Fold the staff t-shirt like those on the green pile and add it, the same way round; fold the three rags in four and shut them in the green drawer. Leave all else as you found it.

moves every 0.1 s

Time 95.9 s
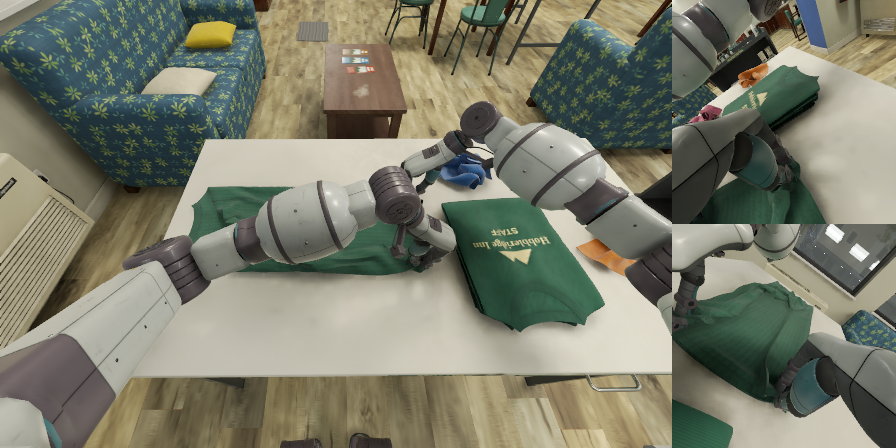C555 R551651386494600500400494496001t522543654i530565655m506565656e628594290 L549652328496600500400496496000t521453654i530435656m506436655e417619305 E500555

hold
hold
R501504501t502522493 Li498516494
hold
R498500501 L498499500500500499500
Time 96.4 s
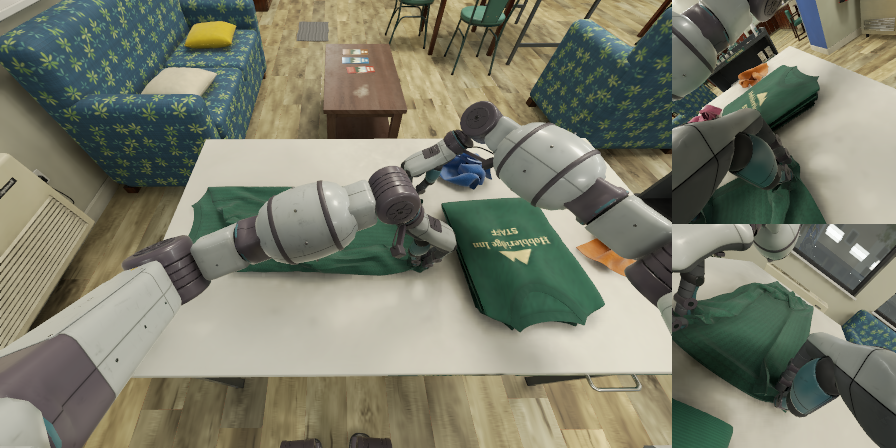C555 R551651386494600500400494496000t522544654i529565655m505564655e628594290 L548652328497600500400497496000t521452654i530434656m506436654e417619305 E500555

R493494501500501499500 L494493500500500498500
R487485501500501497500i500487495 L489484501500500497500
R481477501500501496500 L483476500500501495500
R478473500500501497500t501521493 L480473500500501495500
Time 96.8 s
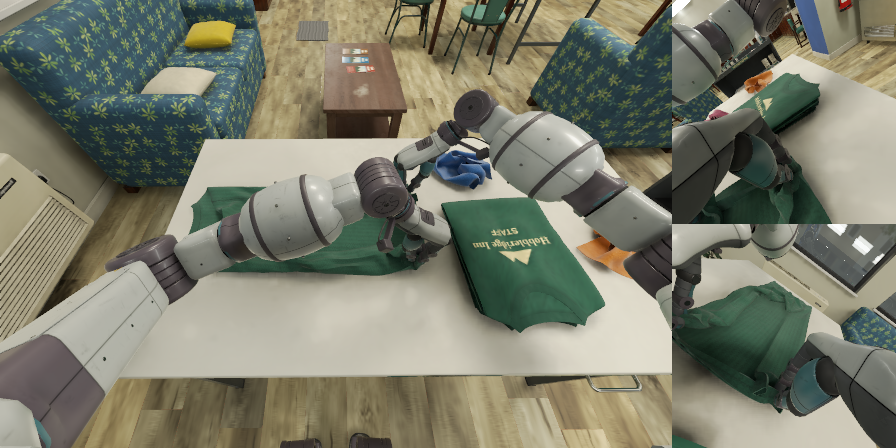C555 R545644386499600500400499497000t522545654i530565655m505563655e627592292 L543645328502600500400502497000t521452654i530434656m506436654e411617304 E500555

R477474500499501498500 L478474499500501496500
R478475500499501499500 L479474500500501497500
R477476501 L478476500499501498500
R476477501e493492511 L477476501499500498500
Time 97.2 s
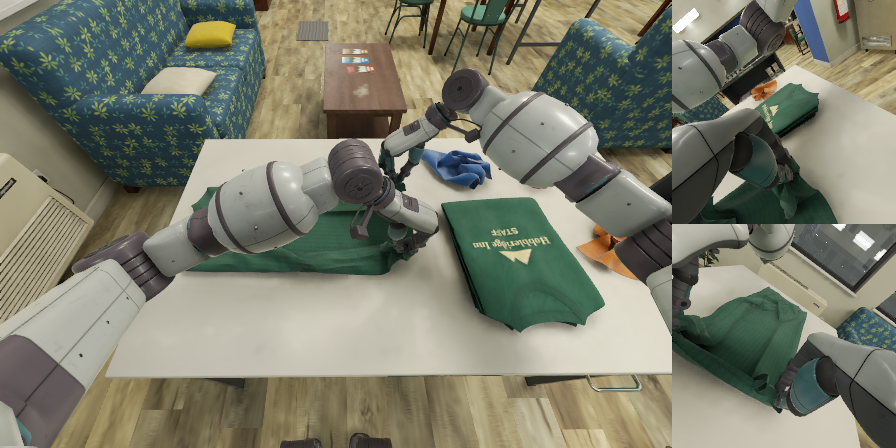C555 R535633386500600499400500498000t522545654i530565655m505563655e624589297 L534634328506600500400506498000t521452654i530434656m506436654e401614303 E500555

R476477500 L476477500499500498500
R476476500500501500500 L475477500500500498500
R475478500 L475478500500501497500
R474478500 L475478500
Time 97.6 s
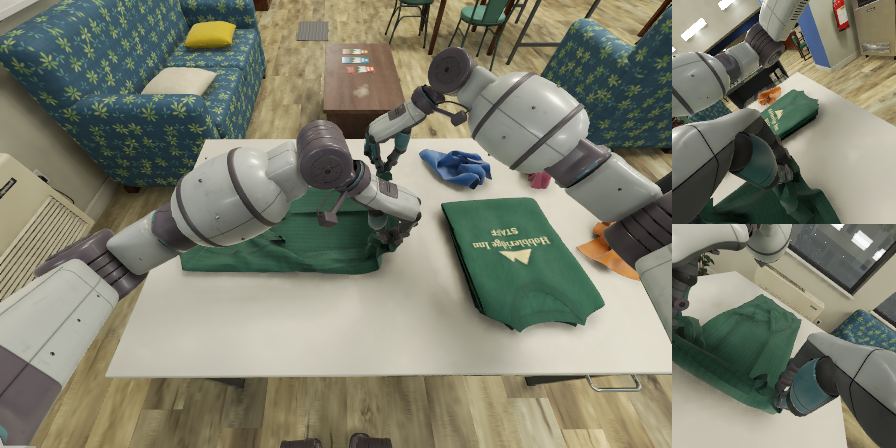C555 R525623386500600500400500499000t522545654i530565655m505563655e620586303 L523624328511599501401511498000t521452654i530434656m506436654e391610301 E500555

R475479500500500501500 L474479500499500498500
R475478501 L474479500499500498500
R475478501 L475478500500501497500
R474479500500501500500e487490515 L475478500500501497500
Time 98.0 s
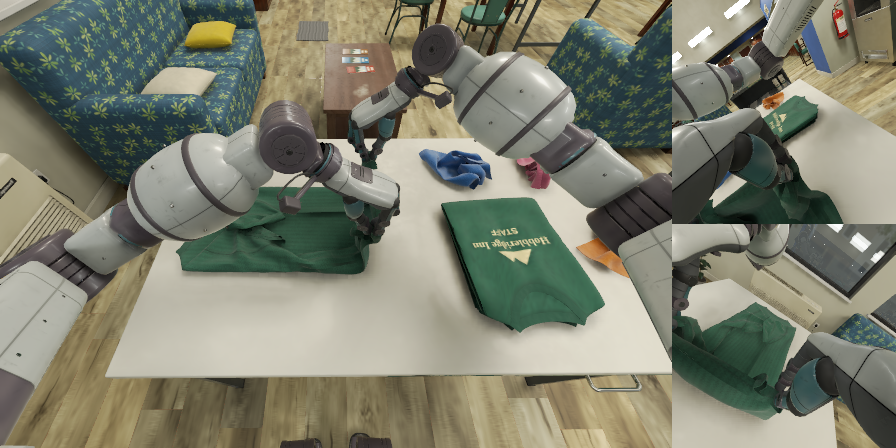C555 R513614386500600499400499499000t522545654i530565655m505563655e614584308 L513614328515599501401515499000t521452654i530434656m506436654e381605298 E500555

R474479500 L474479500500500497500
R474479500 L474479501499500497500
R473478500 L474479500499500497500
R474479501 L474480500500500496500
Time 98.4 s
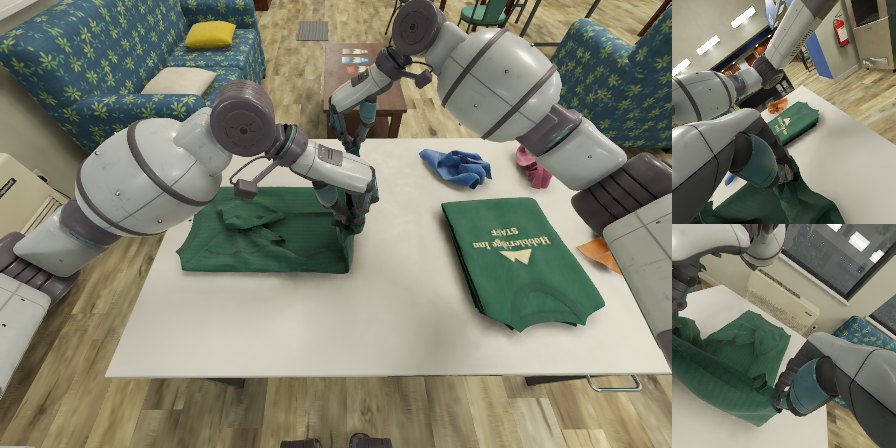C555 R502604386500600499400500500000t522545654i530565655m505563655e608580314 L502604328519598500402519499000t521452654i530434656m506436654e371600293 E500555

R474479501 L474480500500500496500
R473480500 L473480500499500496500
R473479500 L473481501499500497500
R473480500 L473481501500500497500
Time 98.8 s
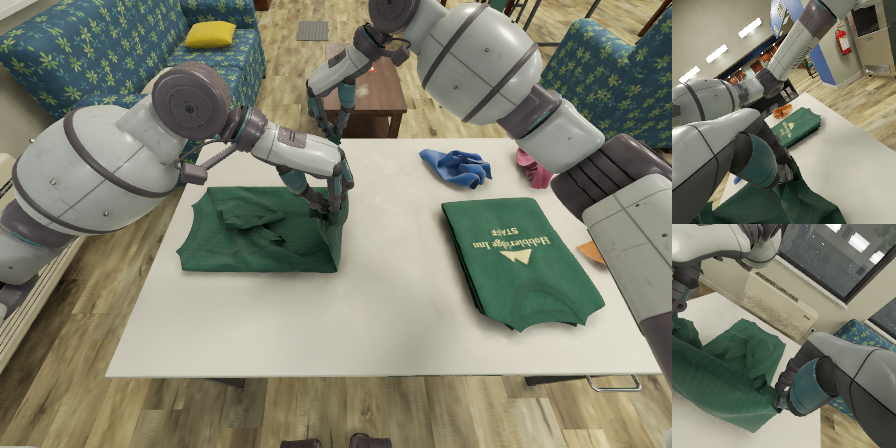C555 R491595386500600499400500500000t522545654i530565655m505563655e600576321 L490596328525597500403525499000t521452654i530434656m506436654e361595286 E500555

R474480501e482487513 L473481500500500496500e477485483
R475482501 L475482500500500496500
R477484500 L478484500500500497500
R482488500 L482488500499500498500
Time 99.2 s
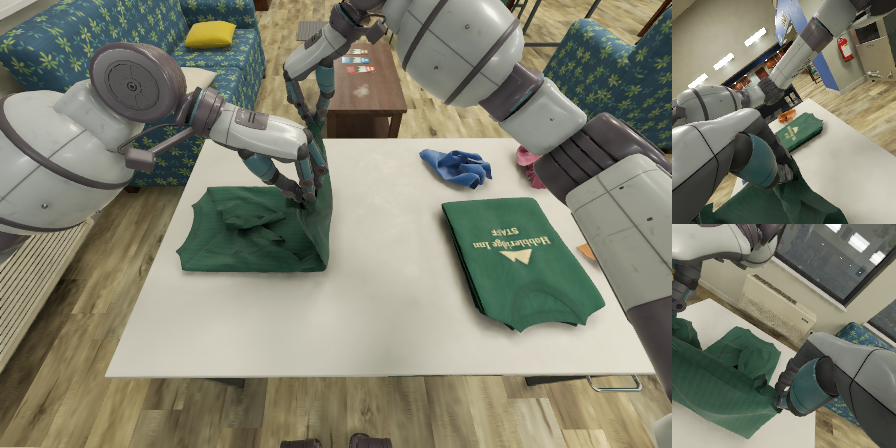C555 R481588386500600499400500500000t522545654i530565655m505563655e592572326 L480588328530595501405530499000t521452654i530434656m506436654e352590279 E500555

R487491501 L487492500499500499500
R493494501 L493495500
hold
hold
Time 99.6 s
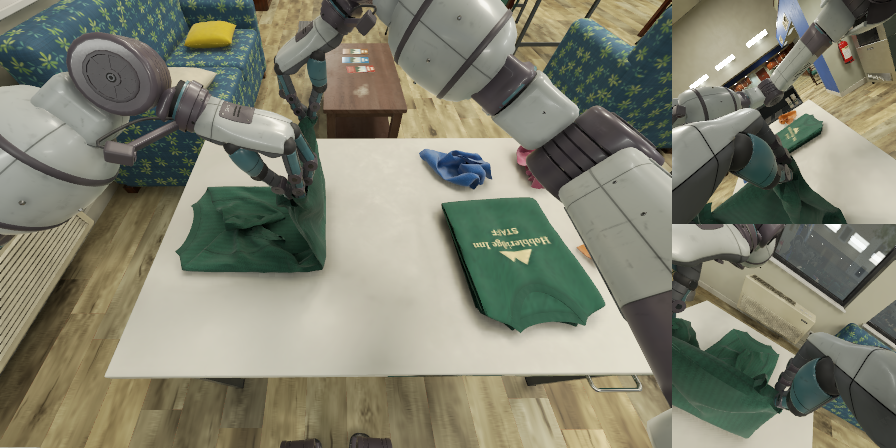C555 R478586386500600499400500500000t522545654i530565655m505563655e589570327 L477586328530595500405530499000t521452654i530434656m506436654e350588277 E500555

hold
hold
hold
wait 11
R493504500 L493504500500500499500
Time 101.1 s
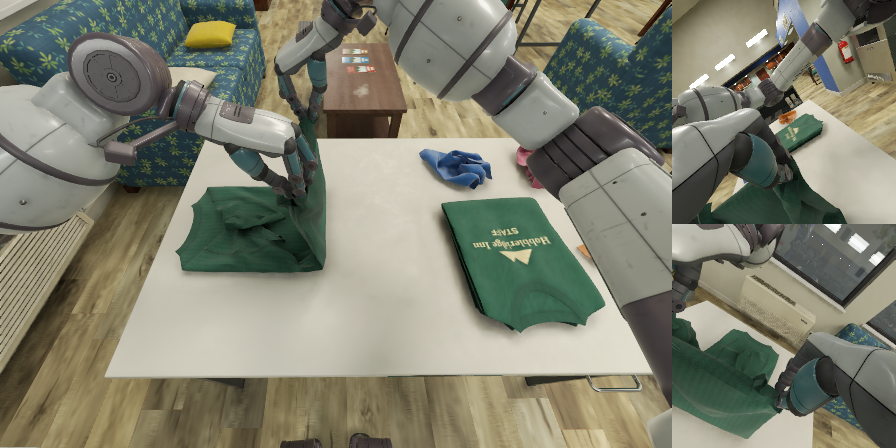C555 R478586386500600499400500500000t522545654i530565655m505563655e589570327 L477586328531595500405531499000t521452654i530434656m506435654e350588277 E500555

R485508500500500499500 L485507500500500498500
R476512499500500498500 L476511500500501497500
R471513499501500497500 L471515500500501497500
R469516499 L470517500500500497500
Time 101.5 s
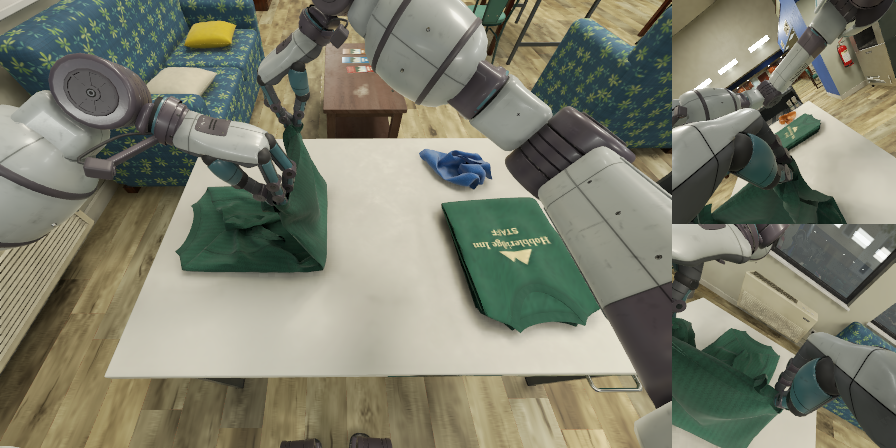C555 R467591386503600500400503500000t522545654i530565655m505563655e582571329 L467592328534594500406534499000t521452654i530434656m506435654e344588267 E500555

R470517500501500498500e477501506 L471517500500500497500
R472518500501500498500e477500505 L471517500500500497500
R472517500500499498500e476501505 L471517501500500497500
R472518500500500498500 L472518500500500497500
